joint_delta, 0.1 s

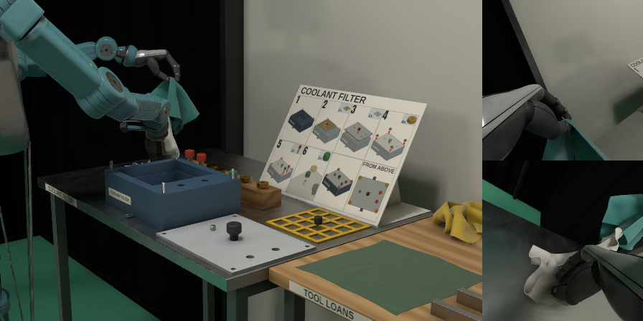R joints 46 5 -54 51 54 -43 -28, 536 -5 16, 2 2 -100, 58 82 2, 14, tips 15 32 124, 21 61 125, 4 61 125. L joints 48 21 -38 74 37 -31 26, 677 101 250, 41 -46 -79, -86 9 -50, 0, tips 14 -40 123, 22 -53 124, 4 -53 123. Torso joints 418. Base. Camera -447 -1663 511, 60 76 -24, 79 -62 0

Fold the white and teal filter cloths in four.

R499497498487501499495501t500499500i500500500m500500500 L511502504508503485504500t503484494i499509496m500502499 B500500500
